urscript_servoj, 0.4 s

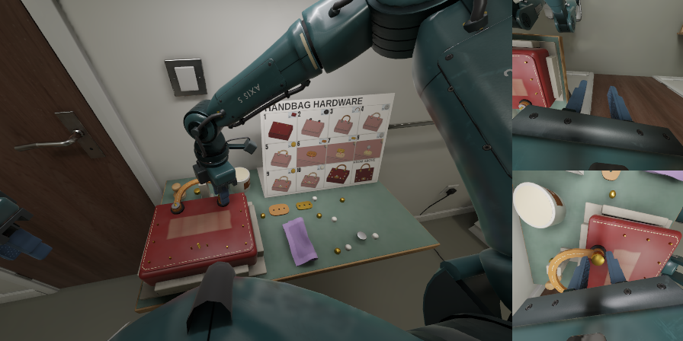R joints 125 -2 -131 93 -48 54 133, 421 23 117, 0 0 -100, -91 -41 0, 31. L joints 109 88 -97 131 -82 99 -146, 306 350 173, 1 1 -100, 16 99 1, 39. Torso joints 348. Base. Head -10 43. Camera 111 -14 481, 72 -13 -68, -18 -98 0
servoj([2.1834, -0.0365, -2.2935, 1.6253, -0.8325, 0.9434, 2.3193]) # right
rq_move(184) # right
servoj([1.9086, 1.5432, -1.6880, 2.2938, -1.4254, 1.7286, -2.5395]) # left
rq_move(165) # left
set_torso([0.348])
set_base([0.000, 0.000, 0.0000])
set_head([-0.1762, 0.7506])

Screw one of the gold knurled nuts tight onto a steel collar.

servoj([2.0680, 0.0510, -2.1539, 1.6264, -1.0278, 1.0608, 1.5058]) # right
rq_move(186) # right
set_base([0.000, 0.000, -0.0002])
